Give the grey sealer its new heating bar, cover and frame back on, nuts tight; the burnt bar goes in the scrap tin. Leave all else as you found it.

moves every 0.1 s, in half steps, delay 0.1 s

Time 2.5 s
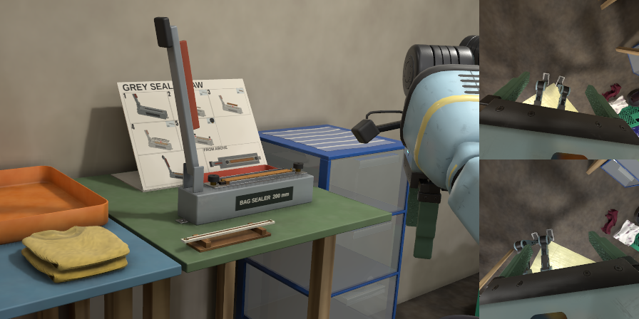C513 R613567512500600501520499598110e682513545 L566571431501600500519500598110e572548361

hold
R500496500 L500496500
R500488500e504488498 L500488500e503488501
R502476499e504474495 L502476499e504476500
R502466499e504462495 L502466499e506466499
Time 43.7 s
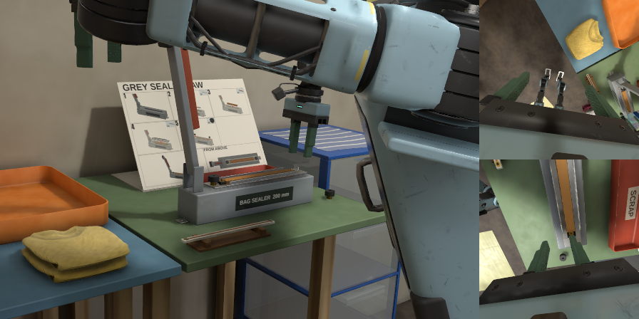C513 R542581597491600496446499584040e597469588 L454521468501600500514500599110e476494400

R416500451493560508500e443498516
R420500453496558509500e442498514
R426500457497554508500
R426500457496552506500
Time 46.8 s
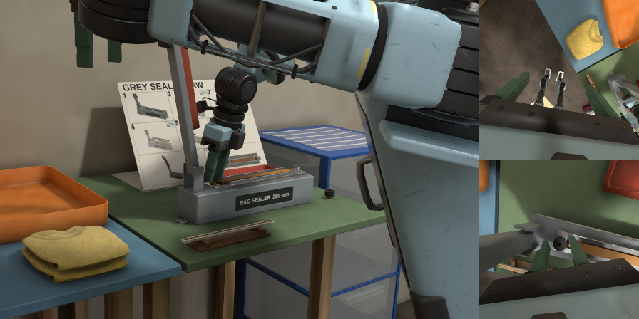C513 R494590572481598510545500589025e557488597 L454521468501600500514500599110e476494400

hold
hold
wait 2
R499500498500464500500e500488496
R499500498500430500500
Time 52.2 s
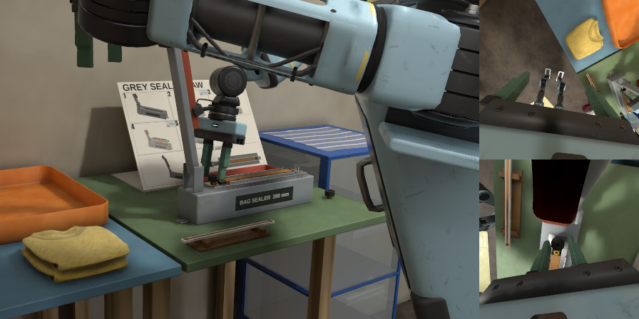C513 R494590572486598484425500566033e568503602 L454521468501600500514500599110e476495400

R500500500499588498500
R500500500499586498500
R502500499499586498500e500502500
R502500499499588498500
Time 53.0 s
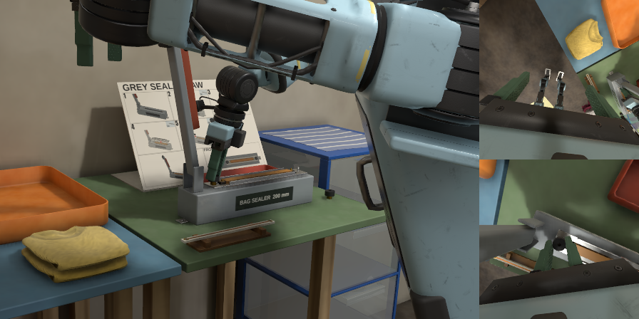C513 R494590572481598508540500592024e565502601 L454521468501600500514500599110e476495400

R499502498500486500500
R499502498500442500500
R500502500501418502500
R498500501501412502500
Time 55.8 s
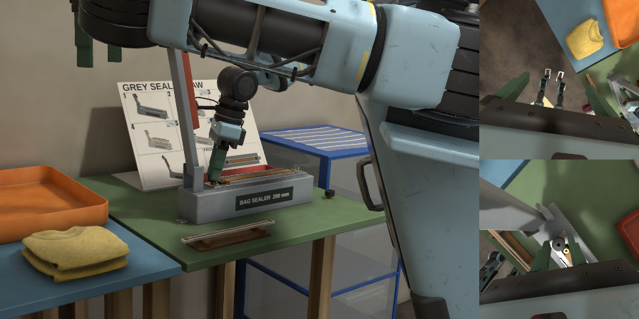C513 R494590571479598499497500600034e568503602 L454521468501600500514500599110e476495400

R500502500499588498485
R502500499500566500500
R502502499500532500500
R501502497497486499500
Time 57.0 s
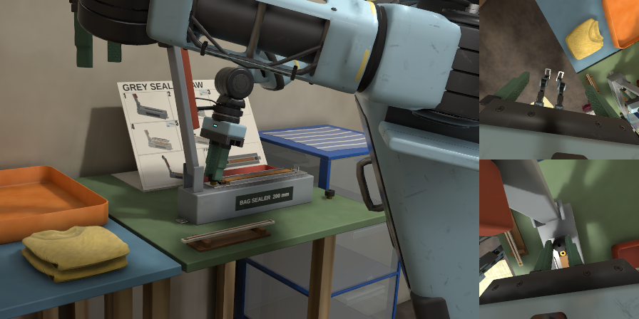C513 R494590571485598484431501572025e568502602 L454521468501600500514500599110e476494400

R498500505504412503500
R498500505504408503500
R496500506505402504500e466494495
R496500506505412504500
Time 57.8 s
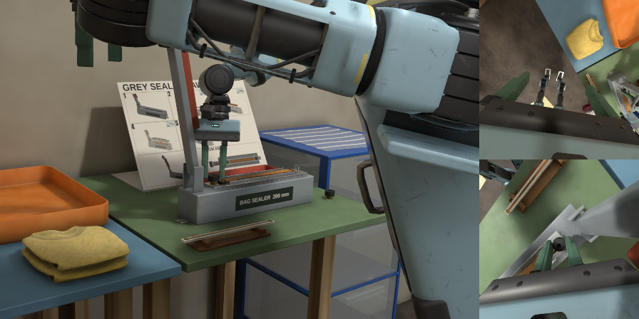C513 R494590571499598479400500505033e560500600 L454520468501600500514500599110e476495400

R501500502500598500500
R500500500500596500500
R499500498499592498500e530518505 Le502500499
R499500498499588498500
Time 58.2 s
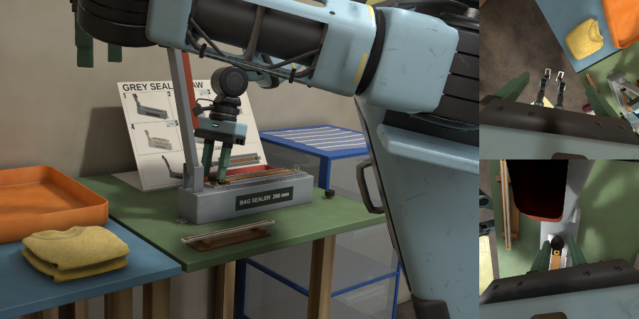C513 R494590571485598485428500570033e568503602 L454521468501600500514500599110e476495400

R500502500499586498500
R503502501497586499500
R502498499497588499500
R500500500499588498500
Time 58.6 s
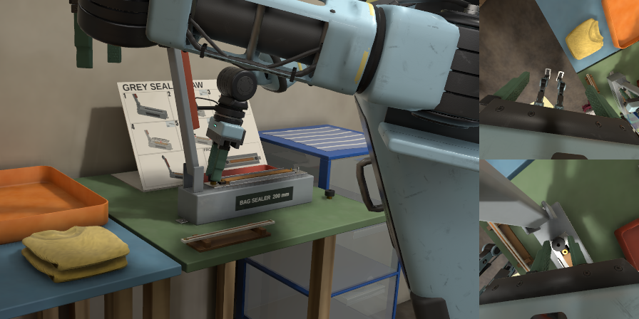C513 R494590572479598497486500599033e570504602 L454521468501600500514500599110e476495400

R500502500499588498500e477494498
R500502500499584498485 Le501496497
R502500499499558498500e479496499
R499496498498520501500
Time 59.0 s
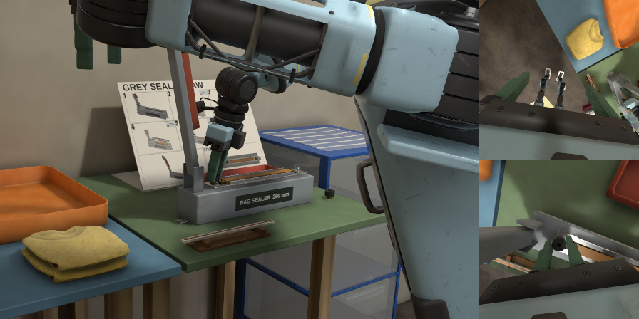C513 R494590572481598509542500591024e564501601 L454520468500600500514500599110e476494400

R499498498498470501500e513506500
R499498498501432502500
R500498500501414502500
R498498501501412502500
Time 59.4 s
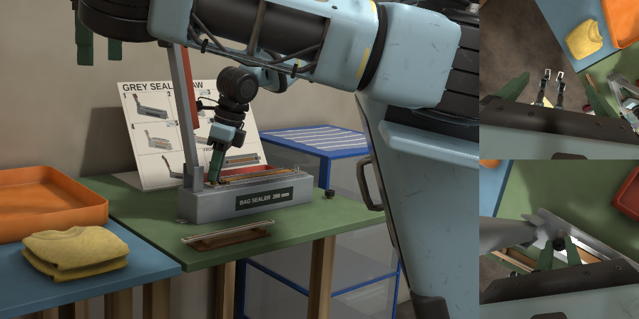C513 R494590571479598501502500600023e568503602 L454521468501600500514500599110e476494400

R498498501501414502500
R498498501501414502500
R499498503502412504500
R497498504502412504500
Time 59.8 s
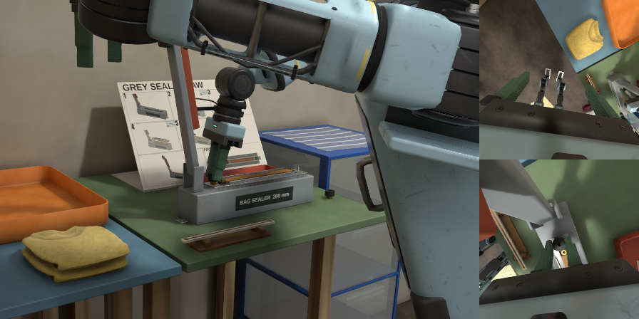C513 R495590571484598487440501580024e569503602 L454521468501600500514500599110e476494400

R497498504502412504500e479490499
R496498505502410504500
R496498505502406504500
R496498505505402504500
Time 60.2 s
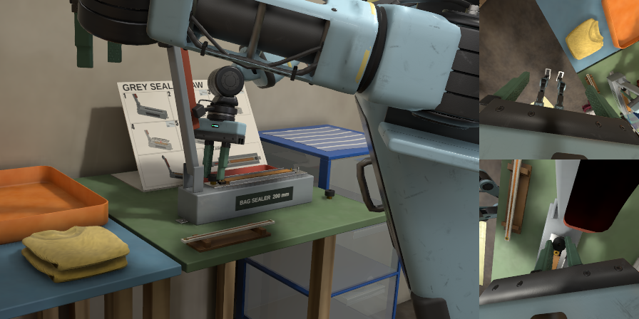C513 R495590571496598478403501523023e562500601 L454520468501600500514500599110e476494400

R496498505503420505500
R494498505502460504500
hold
hold
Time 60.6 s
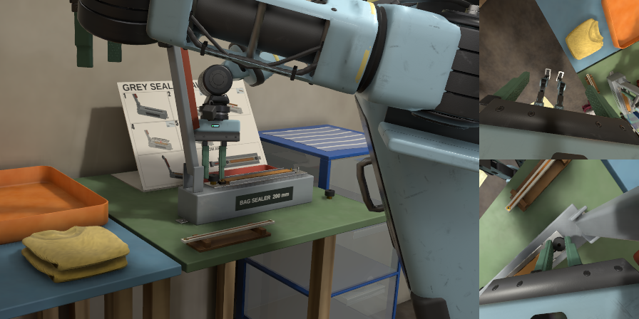C513 R495590571504598478401501487023e558498600 L454520468501600500514500599110e476494400

R494498505502500504500
hold
hold
R494498505501544502510e523510506
R494498505503588501500e541516510
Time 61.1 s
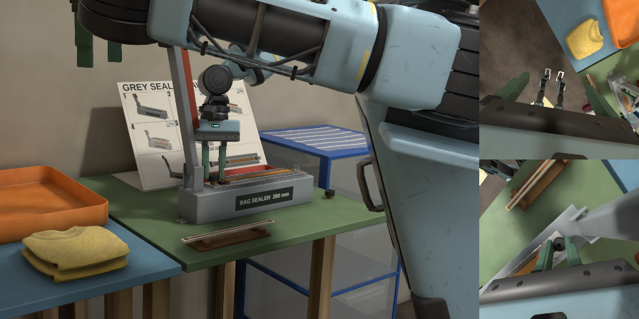C513 R495590571503598478400501490023e560499600 L454521468501600500514500599110e476494400

R497500504500600500500
R500500500500596500500
R500500500499592498500
R500500500499588498500
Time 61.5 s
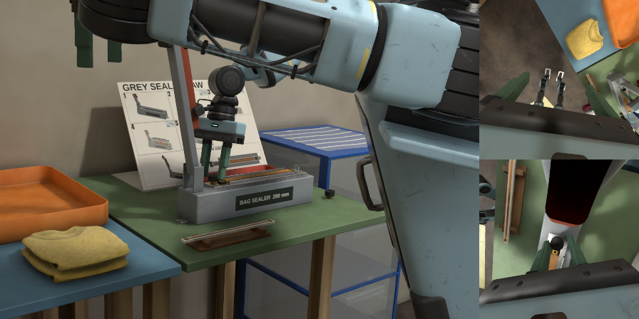C513 R494590572487598483419500559033e567502602 L454521468501600500514500599110e476494400

R502500499499588498500
R502500499498588501500e512510501
R500500500497586499500
R500500500499586498500e487496500
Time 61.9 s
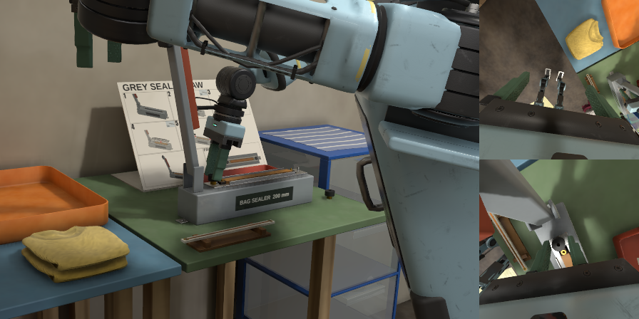C513 R494590572479598494473500596033e569503602 L454521468501600500514500599110e476494400

R500500500499588498500e482496500
R502502499499588498485
R500500500499566498500
R500500500500534500500
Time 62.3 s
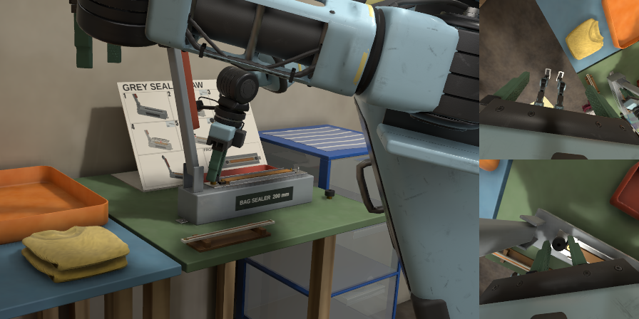C513 R494590572480598508536500593026e564501601 L454521468501600500514500599110e476494400

R499500498498486501500
R499500498500438500500
R500500500501416502500
R500498500501412502500
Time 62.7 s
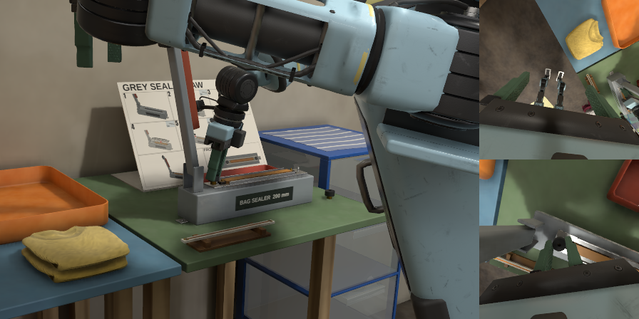C513 R494590572480598503515500599025e568502602 L454521468501600500514500599110e476495400

R498498501501412502500
R498498501501414502500
R499498503501414502500
R497498504502414504500
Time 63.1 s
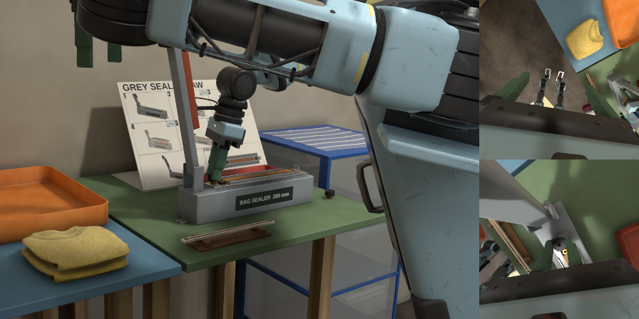C513 R494590571482598489451501587025e569503602 L454521468501600500514500599110e476495400

R497498504502412504500
R497498504504410503500
R496500505504408503500
R496500505505404504500
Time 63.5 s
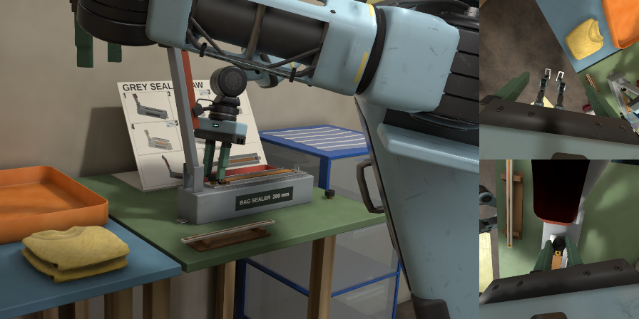C513 R495590571493598479407501538025e563499601 L454520468501600500514500599110e476494400

R496500505505414504500
R494500505502448504500
R494500505502496504510
R494500505502550504508e527510509
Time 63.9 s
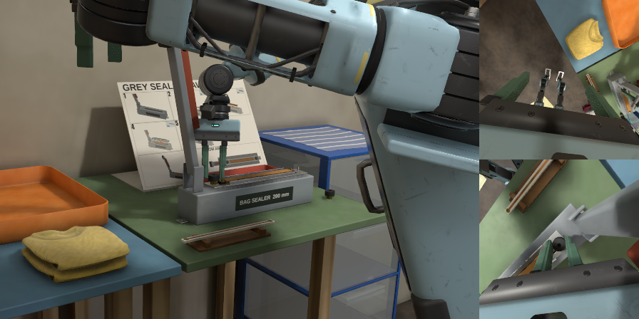C513 R495590571503598478401501489025e558498600 L454521468501600500514500599110e476495400

R497500504500588500500e541518510
R501500502499598498500
R502502499499596498500
R499500498500592500500
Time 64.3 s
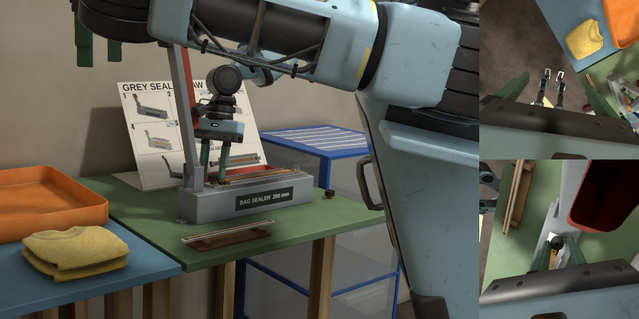C513 R494590572490598482413500549033e566501601 L454521468501600500514500599110e476494400

R500498500499588498500
R501500502499586498500e517512503
R500500500499586498500
R500500500497586499500
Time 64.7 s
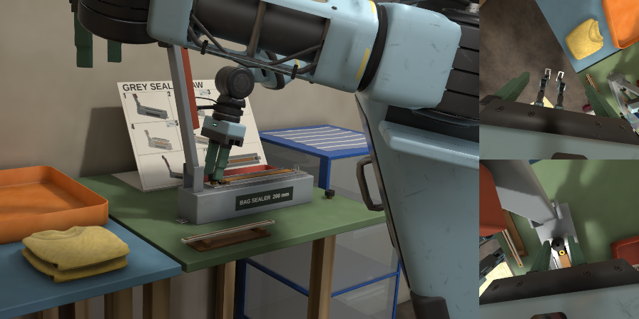C513 R494590572481598492462500593033e569503602 L454521468501600500514500599110e476494400

R500500500497588499500e489498501
R502502499499590498500
R501500497499584498485
R499500498499556498500
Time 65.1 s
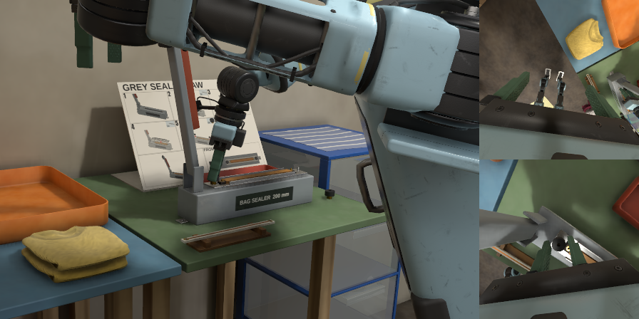C513 R494590572480598506527500596033e565501601 L454521468501600500514500599110e476494400

R500502500500520500500
R500500500498472501500
R500500500500432500500
R500500500501414502500
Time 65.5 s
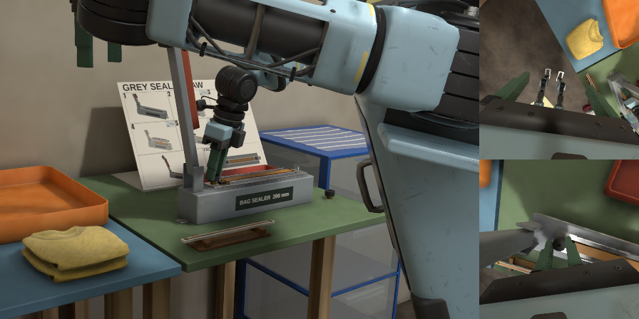C513 R494590572480598506527500596024e566501601 L454521468501600500514500599110e476495400

R500500500501412502500
R498500501501414502500
R499500503501412502500
R499500503501412502500
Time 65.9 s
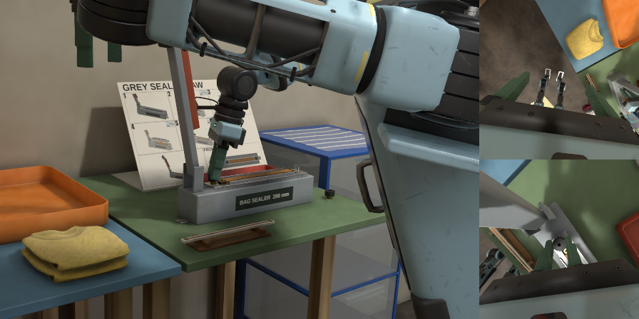C513 R494590571481598492462501593024e569502602 L454521468501600500514500599110e476494400

R499500503504412503500
R497500504504412503500
R498500505504408503500
R496500506504406503500e469494496 Le501500502
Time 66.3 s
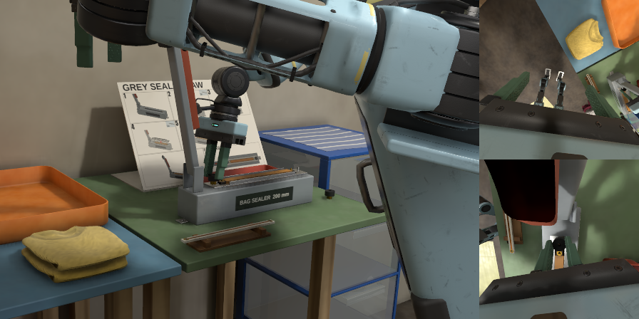C513 R495590571491598481413501548024e564500601 L454521468501600500514500599110e476494400

R496500506504404503500
R495500507503420505500
R494500505503458505500
hold
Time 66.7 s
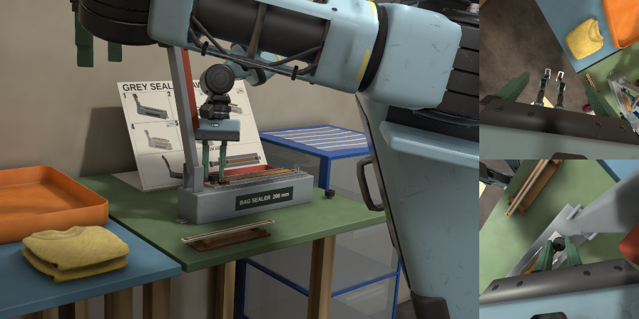C513 R495590571504597478401501488024e558499600 L454521468501600500514500599110e476495400

hold
R494500505504500503500
hold
hold
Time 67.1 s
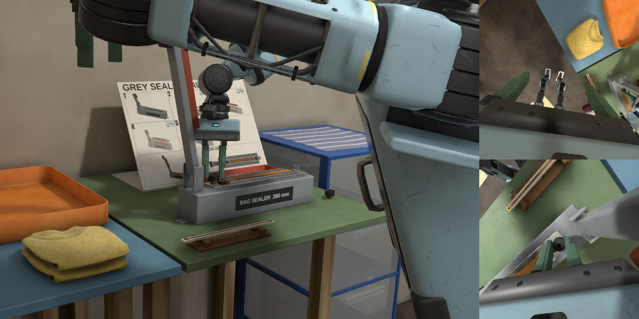C513 R495590571504598478401501487024e558498600 L454521468501600500514500599110e476495400

R494500505501544502510
R494500505501586502500e541516510
R497500504500598500500e544520511
R501500502500596500500
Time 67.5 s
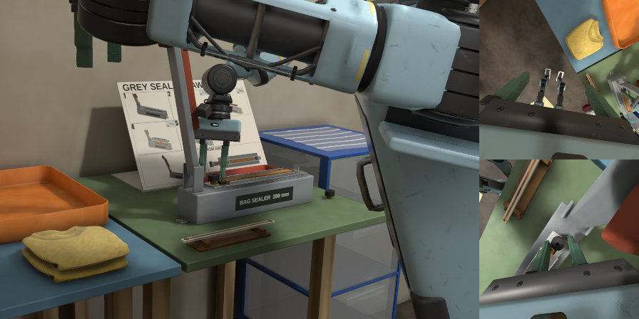C513 R494590572494598479404500527034e564501601 L454521468501600500514500599110e476495400

R500500500499594498500
R499500498499590498500
R500500500499588498500
R500500500499586498500e510506502
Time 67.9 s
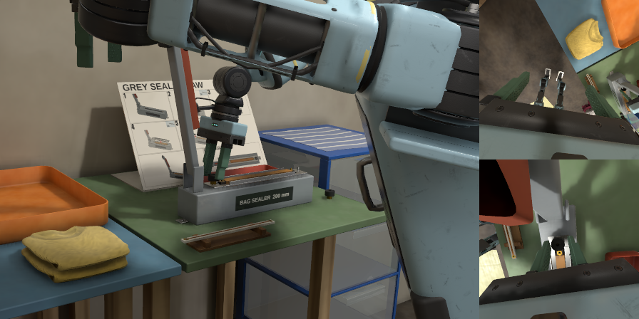C513 R494590571483598488443500582034e569503602 L454521468501600500514500599110e476495400

R500500500499586498500
R500500500499586498500
R500500500497588499500e484496499
R502502499497590499485
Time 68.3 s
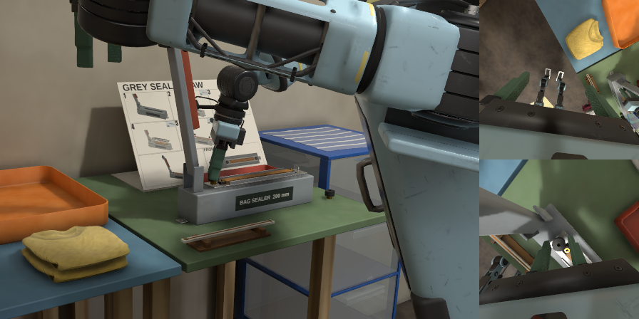C513 R494589572479598501506500600034e567502602 L454520468501600500514500599110e476495400

R502502499499566498500
R500498500500532500500
R499498498500484500500
R498498501501440502500
